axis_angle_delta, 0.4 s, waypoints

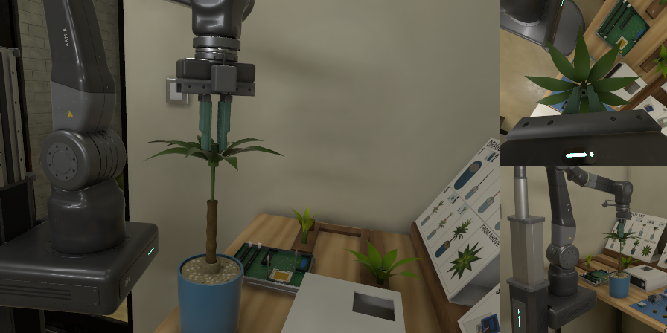R 345 -133 326, 0 0 -100, 88 48 0, 14. Base. Camera 437 -665 407, -6 98 -21, 100 7 5

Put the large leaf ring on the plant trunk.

position: 0.1 0.0 -5.0; rotation: -0.15 -0.98 -0.09 0.1; gripper: 0.0
base: 0.0 0.0 0.0
